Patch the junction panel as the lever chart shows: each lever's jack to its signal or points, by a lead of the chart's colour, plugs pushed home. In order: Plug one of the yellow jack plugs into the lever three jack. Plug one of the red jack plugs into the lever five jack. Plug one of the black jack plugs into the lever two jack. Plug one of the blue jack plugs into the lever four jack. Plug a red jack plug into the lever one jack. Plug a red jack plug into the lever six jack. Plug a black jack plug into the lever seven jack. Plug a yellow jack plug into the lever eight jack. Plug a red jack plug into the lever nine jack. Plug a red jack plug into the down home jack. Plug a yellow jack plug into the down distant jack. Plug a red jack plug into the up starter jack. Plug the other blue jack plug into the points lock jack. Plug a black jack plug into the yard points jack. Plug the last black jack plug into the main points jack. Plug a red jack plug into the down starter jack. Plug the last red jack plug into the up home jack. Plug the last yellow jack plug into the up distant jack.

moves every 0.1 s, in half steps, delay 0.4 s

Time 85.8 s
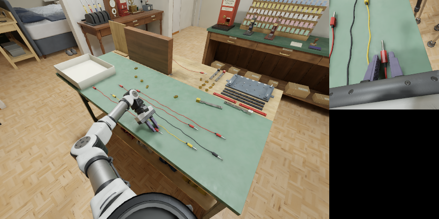C545 R489663369557571458441500419022e439607306

hold
hold
hold
hold
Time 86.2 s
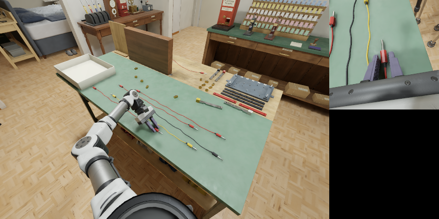C545 R489663369557570458441500419022e439608307

R500498500500500500477
hold
hold
hold
hold
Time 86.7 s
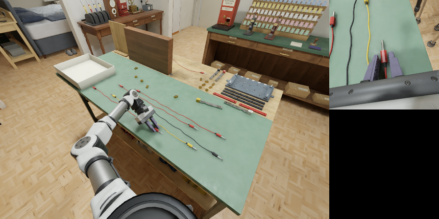C546 R489663369557571458441500419022e439607306

hold
hold
hold
hold
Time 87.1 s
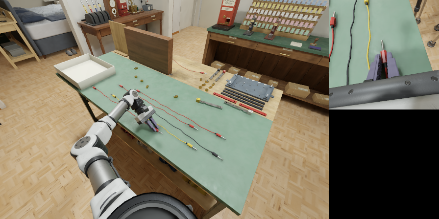C546 R489662369557571458441500419014e439607306

hold
R500482500
R500458498
R500422498500496500500
R504392498498492498500
R510372494494486494500
R514366490492480490500
R516366488494474486500
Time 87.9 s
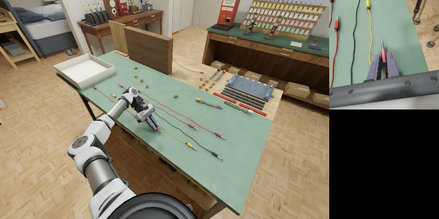C546 R489659369557571458441500419013e437606306

R516366486494472486500
R516364486494472486500
R518364488494472486500e472460474
R518364488494472484500e474458472
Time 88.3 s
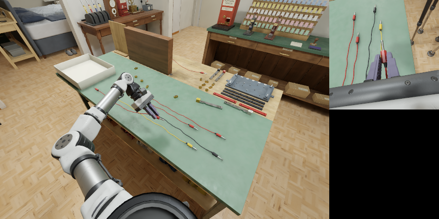C546 R491630367565567463451500413013e431597303

R518364488496474484500e476460472
R516364488496476484500e480460474
R516366488496476484500
R516366488498476484500
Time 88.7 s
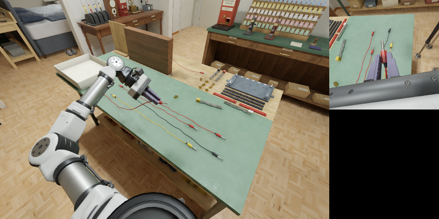C546 R494605365576560474468500405013e424590296

R516364490498478482500
R516364490500478482500
R516364490500478482500e492448480
R514364490500480482500
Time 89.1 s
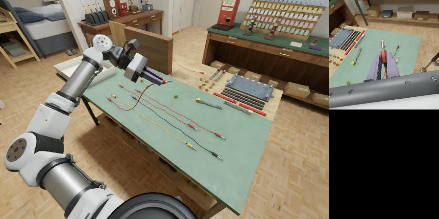C546 R499573362586550490488499401013e420581291

R514364490500480482500
R514364490502480482500
R514364490504482482500
R514364490504482482500e508436486
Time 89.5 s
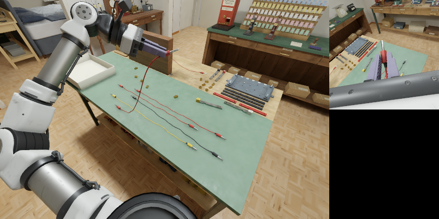C546 R502544360592539504505499400013e418571288

R514366490504482482500
R512364490504480482500
R512366490504480484500
R512378492504482486500
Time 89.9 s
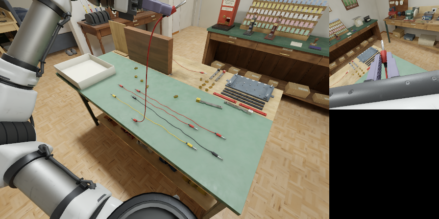C546 R505515358595527517518500402013e419559286

R512396494504486486500
R508426496504490490500
R504454498504494494500
R500478498502496496500
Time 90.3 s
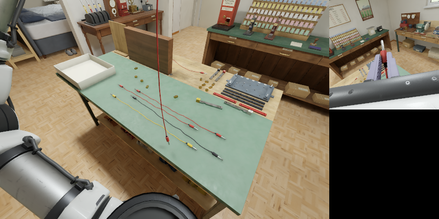C546 R508487356594516531532499405013e422544282

hold
hold
hold
hold
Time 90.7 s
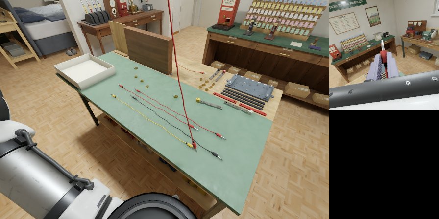C546 R509473355592509538538500407013e426535281

hold
hold
R500502502
hold
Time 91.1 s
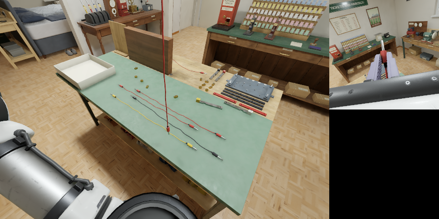C546 R509473355592509538538499408013e426535280

hold
hold
hold
hold
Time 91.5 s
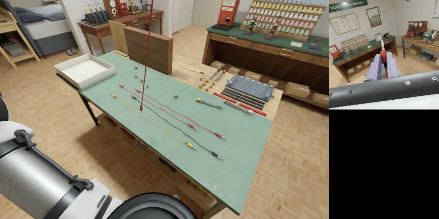C546 R509473355592509538538499408013e426535281

hold
hold
hold
B499499503
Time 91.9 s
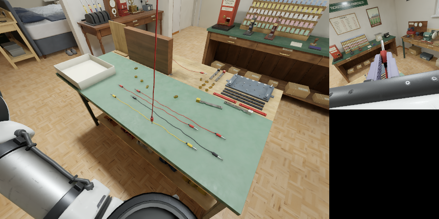C546 R509473355592509538538499408013e426535281

B496496508
B492493514
B489489520
B486486527
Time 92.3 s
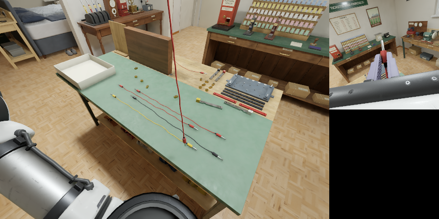C546 R509473355592509538538499408013e426535281

B483483533
B479481538
B477478543
B474475549
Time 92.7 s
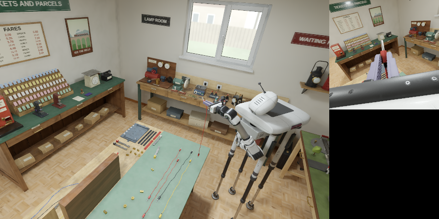C531 R583661554442509581581499558013e675724489

B472472555
B470469559
B468466563
B466464567
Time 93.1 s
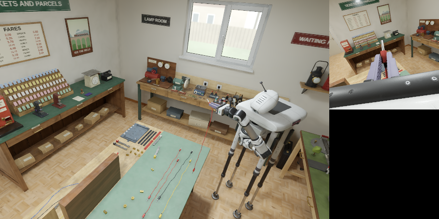C531 R594661546432509573573499568013e690724493

B464463571
B462461575
B461459577
B460458580
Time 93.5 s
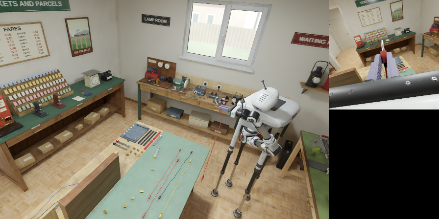C531 R610661537420509560560499580013e714724502

R497500503 B459457582
B458456583
B458455584
B458454585
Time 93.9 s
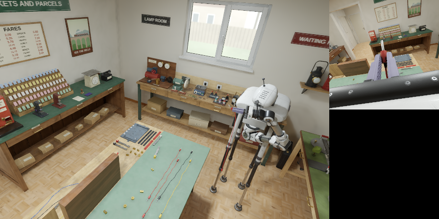C531 R633661530409509541541499591013e741724518

B457454585
B457455585
B458456584
B459456583
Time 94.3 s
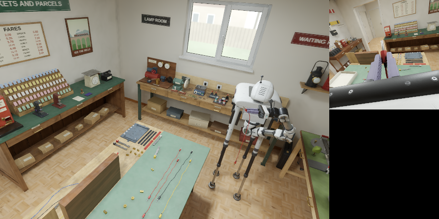C531 R659661529402509517517499598013e766724543

B459457581
B460458579
B461459576
B463461573
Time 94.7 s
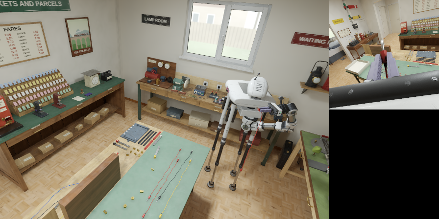C531 R685661534401509492492499600013e785724575

B465463570
B467466566
B468468562
B470470557
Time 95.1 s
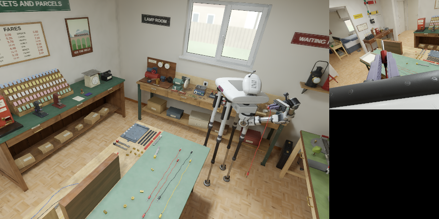C531 R706661544405509470470499595013e795724607

B473473553
B476476548
B478479542
B481481536
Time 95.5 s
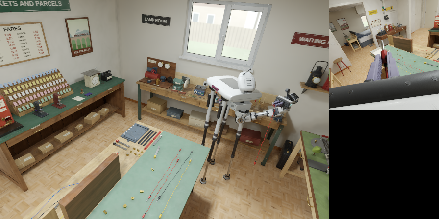C531 R722661556413509452452499588013e797724636

B484484530
B487487525
B490491519
B493494512
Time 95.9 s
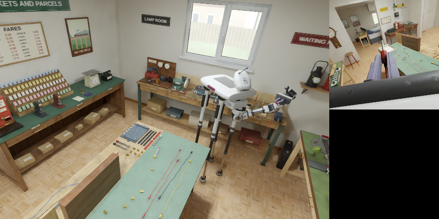C531 R732661566420509441441499580013e795724657

B497497506
B498499502
B495498500
B490495500
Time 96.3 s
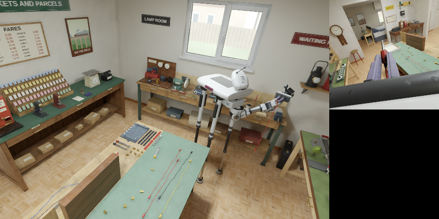C531 R736661572424509436435499576013e793724668

B485492501
B480489501
B475487502
B471485502
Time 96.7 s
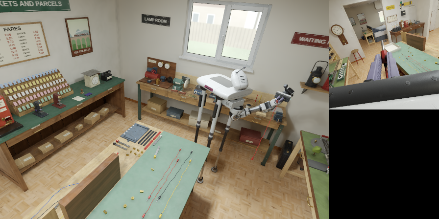C531 R736662573424509435435499576013e792724670

B467483502
B463480502
B459478503
B455476503
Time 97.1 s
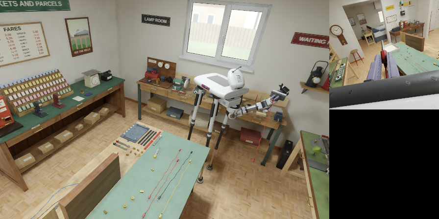C531 R728661578425509435434499576013e785724675

B451474503
B448473503
B445471504
B443470504
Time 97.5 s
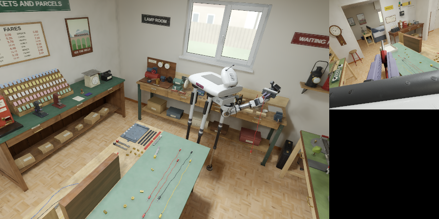C531 R713661588425509434434499575013e770724685

B440468504
B438467503
B436466504
B435466504
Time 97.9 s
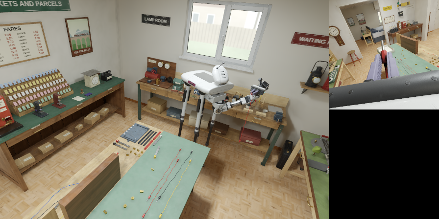C531 R693661602426509433433499574013e750724698

B433465504
B433464504
B432464505
B432464505
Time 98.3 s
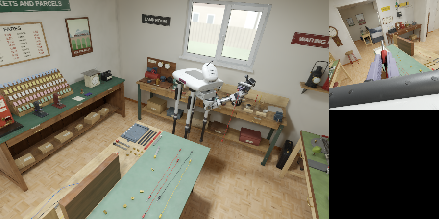C531 R669661618427509433432499574013e725724715

B433464504
B434465504
B434465504
B435466504
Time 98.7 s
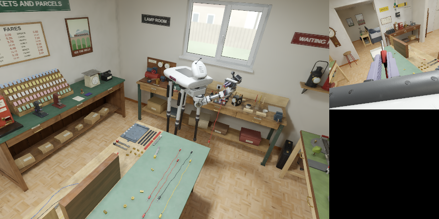C531 R643661635427509432431499573013e698724732

B437467504
B439468504
B441469504
B444470503
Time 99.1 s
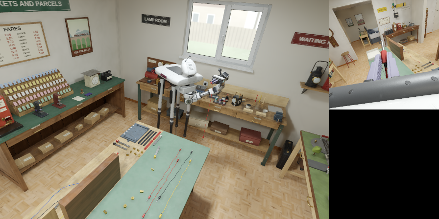C531 R617661652428509431431499572013e671724750

B447472503
B450473503
B453475503
B457477503
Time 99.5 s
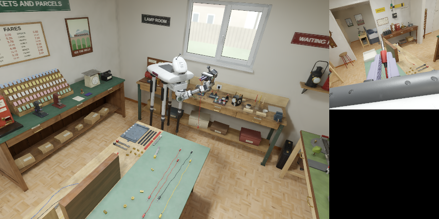C531 R594661667429509430430499571013e646724765

B461480503
B465482502
B469484502
B474486502
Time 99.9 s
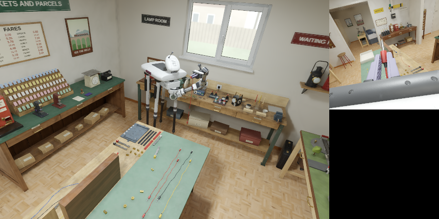C531 R574661678430509429429499571013e625724778

B479488501
B483491501
B487494501
B492496501
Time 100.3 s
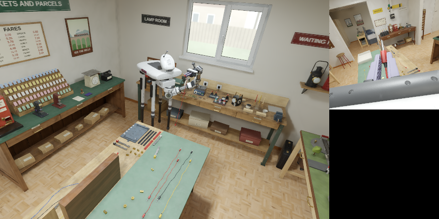C531 R561661686430509429429499570013e610724787

hold
B497498503
B493496509
B488492516
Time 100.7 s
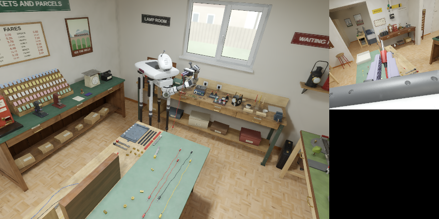C531 R554661690430509429428499570013e602724791

B483488523
B478485529
B473482535
B469479540
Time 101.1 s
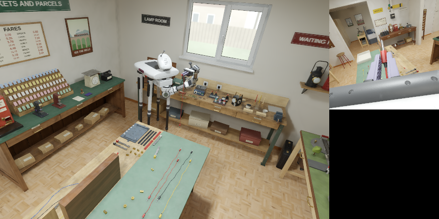C531 R555662691431509428428499569013e601724793

B465475546
B462472551
B458470556
B455468561
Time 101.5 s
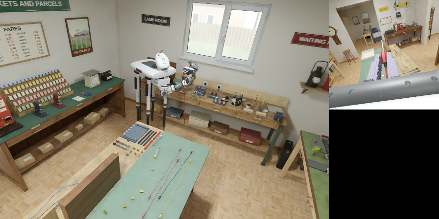C531 R558661703438509422421499562013e595724806

B452465565
B449462569
B447460573
B445459576
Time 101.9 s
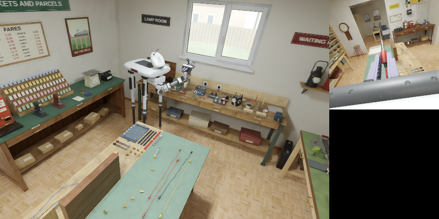C531 R559661718449509414414499551013e581724828

B443458578
B442456580
B441455581
B440454582
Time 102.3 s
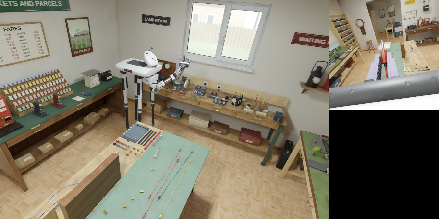C531 R557661747470509405405499530013e557724855

B439454583
B439454584
B440455583
B441456581
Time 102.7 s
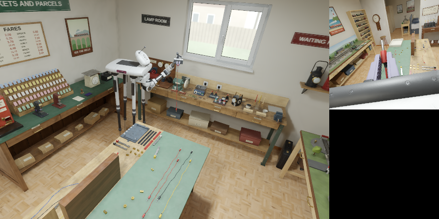C531 R548661774493509401400499506013e523724879

B442456580
B443457578
B444459576
B446461573
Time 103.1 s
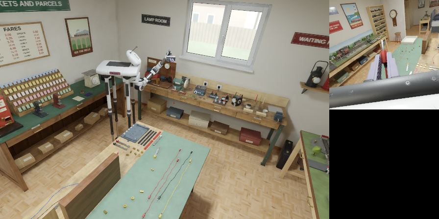C531 R533661800518509402402499482013e483724896

B449462569
B452464565
B455467561
B458470557
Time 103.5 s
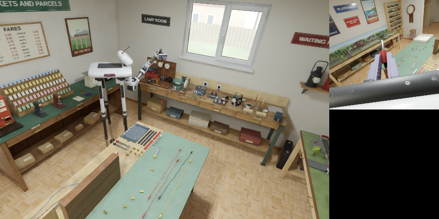C531 R513661819540509409408499460013e442724901

B462473552
B465476546
B469479541
B474482535
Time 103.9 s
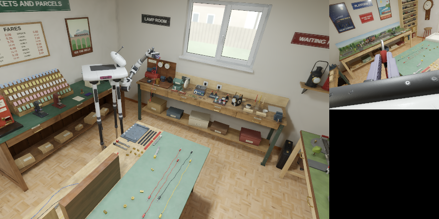C531 R494661832556509418418499443013e407724899

B479485529
B483488523
B487492517
B492495510
